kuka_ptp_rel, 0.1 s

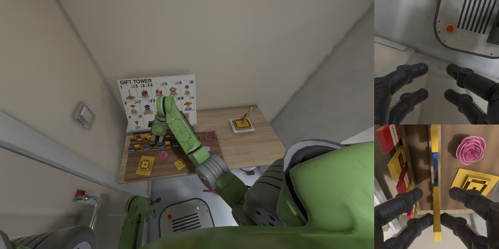R joints -24 -7 67 58 150 134 -12, 484 70 995, 4 37 -93, -99 11 0, 30, tips 18 -23 147, 18 23 146, -18 10 147, -18 -10 147. L joints -4 -57 41 85 23 -81 38, 196 191 678, 0 0 -100, -98 -20 0, 21, tips 18 18 146, 18 -18 147, -18 -18 147, -18 18 147. Torso joints 751. Base. Head -14 53. Camera 103 -17 1589, 58 -14 -80, -24 -97 0

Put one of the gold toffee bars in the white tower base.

R: PTP_REL {A1 -0.02, A2 0.04, A3 0.09, A4 -0.02, A5 -0.12, A6 0.17, A7 -0.07}
R: GRIP(30.5)
L: GRIP(20.7)
